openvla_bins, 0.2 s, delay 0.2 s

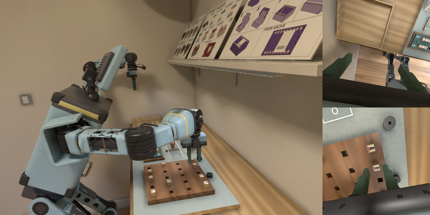R 153 240 956, 8 97 24, 99 -11 11, 32. L -191 -144 1481, 8 97 24, 16 23 -96, 110. Base. Camera 554, -8 -97 -24

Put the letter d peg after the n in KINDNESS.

129 135 130 128 128 128 74 128 128 128 128 128 128 255 128 128 128
